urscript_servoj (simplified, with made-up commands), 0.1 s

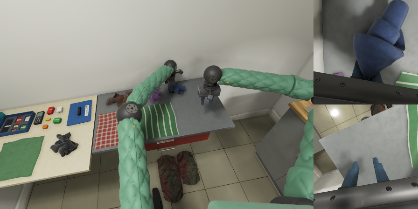R joints 105 56 -94 116 -79 95 -104, 680 -259 917, 0 0 -100, 26 97 0, 34. L joints 100 -2 -112 47 -68 80 -51, 986 -145 790, 0 0 -100, -99 12 0, 11. Torso joints 452. Base. Camera 145 148 1645, 64 -13 -75, -28 -96 -7
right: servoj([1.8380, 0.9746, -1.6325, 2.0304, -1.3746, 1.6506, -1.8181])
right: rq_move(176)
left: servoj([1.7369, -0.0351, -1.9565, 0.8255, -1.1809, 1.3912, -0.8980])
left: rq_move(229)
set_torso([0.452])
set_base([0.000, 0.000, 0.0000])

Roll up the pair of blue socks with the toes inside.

left: servoj([1.7224, -0.0510, -1.9571, 0.7845, -1.1823, 1.3953, -0.9175])
left: rq_move(239)
set_base([0.000, 0.000, -0.0002])
